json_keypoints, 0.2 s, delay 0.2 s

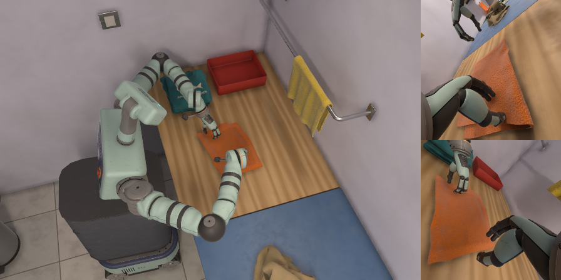R 549 -95 907, 0 1 -100, 61 79 1, 35, tips 12 15 104, 18 63 106, 3 63 106. L 473 135 825, 0 0 -100, -66 75 0, 36, tips 14 -14 105, 18 -63 105, 3 -63 105. Base. Camera 249 -884 2265, 12 56 -82, 98 -22 0
{"right": {"points": [548.6, -96.1, 1027.5, 532.0, -117.2, 907.3, 565.5, -73.6, 907.6], "thumb": [12.4, 15.3, 104.4], "index": [18.2, 62.7, 105.8], "middle": [3.3, 63.2, 105.5]}, "left": {"points": [472.4, 136.0, 945.0, 454.0, 156.6, 824.9, 491.1, 114.4, 825.2], "thumb": [14.2, -14.1, 104.5], "index": [18.1, -62.9, 105.4], "middle": [3.3, -62.7, 105.2]}, "base": [0.0, 0.0, 0.000]}

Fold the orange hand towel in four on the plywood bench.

{"right": {"points": [530.1, -48.6, 1015.2, 516.9, -69.3, 895.2, 542.9, -27.2, 895.3], "thumb": [12.4, 19.1, 103.9], "index": [17.7, 58.5, 105.3], "middle": [3.3, 60.9, 105.5]}, "left": {"points": [480.8, 145.6, 958.0, 466.4, 164.3, 838.1, 494.4, 126.9, 837.9], "thumb": [12.3, -18.1, 104.8], "index": [17.9, -60.2, 105.6], "middle": [3.4, -60.4, 105.5]}, "base": [0.0, -0.2, 0.000]}
